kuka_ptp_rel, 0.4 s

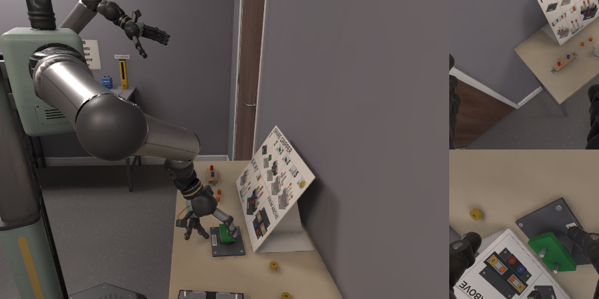R joints 87 85 -121 130 -53 -48 1, 392 -434 92, 39 -26 -88, -46 78 -43, 86, tips 0 -53 145, 23 103 129, 0 51 147, -23 102 129. L joints -36 83 83 131 -70 27 164, 449 308 528, 61 -56 -56, -79 -48 -38, 126, tips 0 76 145, 23 -74 147, 0 -74 147, -23 -74 147. Torso joints 862. Camera 76 -1025 657, 44 80 -41, 88 -47 3

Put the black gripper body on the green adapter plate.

R: PTP_REL {A1 -0.63, A2 8.70, A3 2.31, A4 -0.86, A5 0.37, A6 4.53, A7 -41.38}
R: GRIP(86.0)
